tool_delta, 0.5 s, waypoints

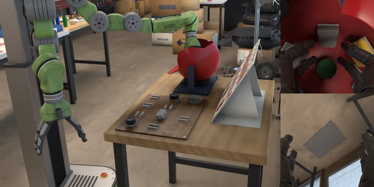R -291 534 969, 0 100 0, 88 0 47, 126, tips 18 -74 147, 18 74 147, -18 74 147, -18 -74 147. L 251 523 1691, 2 88 -48, -48 43 76, 47, tips 18 32 146, 18 -31 146, -18 -28 147, -18 29 147. Base. Camera 629, -2 36 93, 100 6 0

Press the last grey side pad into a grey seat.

R500500500500500500500m500500500r500500500 L539482396499490510511t500505501i500494501m500491500r500509500 B500500500
